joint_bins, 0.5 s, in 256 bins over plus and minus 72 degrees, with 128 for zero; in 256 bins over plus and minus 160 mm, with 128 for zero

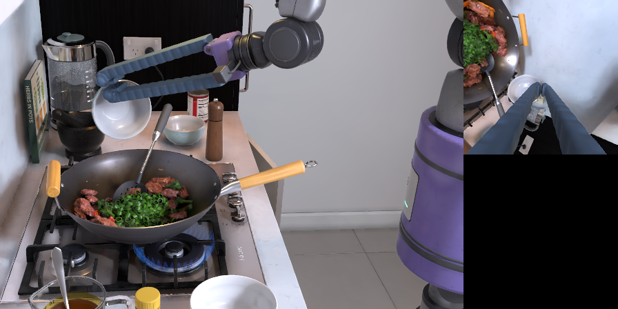R joints -35 34 138 49 -64 -103, 780 187 289, 91 -19 -36, 37 4 93, 3. Torso joints 234. Camera 283 1283 702, 19 -88 -43, -97 -23 5

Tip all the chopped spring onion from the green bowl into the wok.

159 116 125 96 160 157 0 128
